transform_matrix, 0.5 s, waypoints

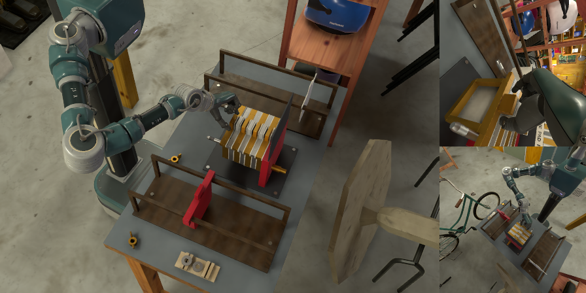R 494 13 992, 57 6 -82, -11 99 0, 34, tips 15 13 124, 14 81 125, 7 43 74, -10 40 66, -22 39 58. Base. Camera 878 -735 2048, -28 49 -82, 86 50 0
matrix: -0.817 -0.113 0.566 0.494 -0.092 0.994 0.065 0.013 -0.570 0.001 -0.822 0.992; gripper: 0.034; thumb: 0.015 0.013 0.124; index: 0.014 0.081 0.125; middle: 0.007 0.043 0.074; ring: -0.010 0.040 0.066; little: -0.022 0.039 0.058
base: 0.000 0.000 0.000

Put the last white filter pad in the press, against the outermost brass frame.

matrix: -0.815 -0.121 0.566 0.501 -0.098 0.993 0.071 0.062 -0.571 0.003 -0.821 1.036; gripper: 0.035; thumb: 0.015 0.012 0.124; index: 0.015 0.081 0.125; middle: 0.006 0.044 0.074; ring: -0.010 0.040 0.065; little: -0.021 0.039 0.059
